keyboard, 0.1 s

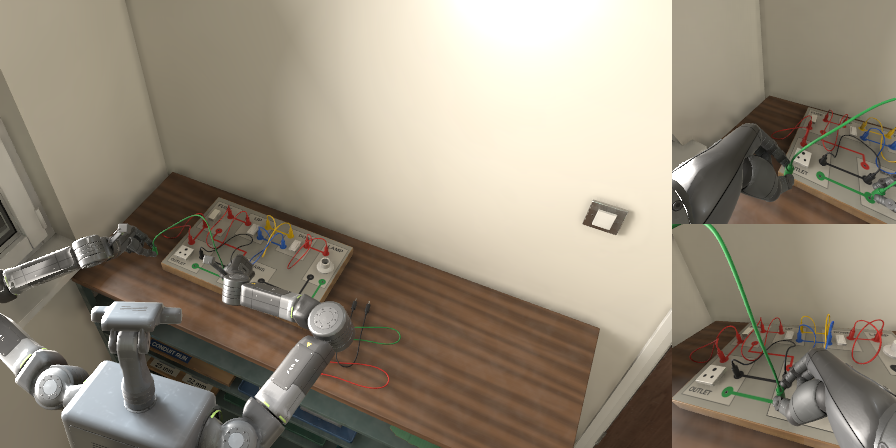R -303 1451 1142, -54 76 35, 50 -5 87, 0, tips 15 36 124, 16 57 125, 7 45 62, -10 43 56, -22 42 51. L -502 1368 1155, 61 78 14, 25 -2 -97, 2, tips 12 -34 125, 16 -57 126, 7 -44 65, -10 -43 58, -22 -41 53. Base. Camera 2364, 1 74 68, 100 -2 0

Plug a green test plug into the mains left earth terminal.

R> r2 x1 thumb -1 -6 2 index -1 5 2 L> x2
